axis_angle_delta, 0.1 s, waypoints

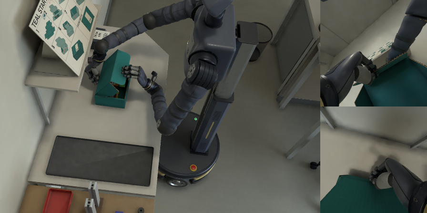R 576 27 71, -36 39 -85, 88 -16 -45, 0, tips 15 43 123, 22 52 126, 4 50 125, -12 51 121, -27 53 109. L 425 15 199, 99 -1 12, 12 0 -99, 0, tips 15 -37 123, 21 -49 124, 5 -49 123, -12 -49 121, -27 -47 108. Base. Camera 262 1092 1531, -3 -55 -83, -99 -10 10

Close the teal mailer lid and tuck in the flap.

right position: -0.1 0.0 0.0; rotation: 0.10 0.29 -0.95 0.4; gripper: 0.0; thumb: 0.0 0.6 -0.2; index: -0.1 -0.6 -0.2; middle: 0.0 -0.1 -0.1; ring: 0.0 0.0 0.0; little: 0.0 0.1 0.0
left position: 0.9 0.0 -1.0; rotation: -0.15 -0.99 0.00 1.4; gripper: 0.0; thumb: 0.5 -3.4 -1.8; index: -0.2 1.8 -0.9; middle: 0.0 0.6 -0.4; ring: 0.1 0.5 -0.3; little: 0.0 -0.1 0.1
base: 0.0 0.0 0.0
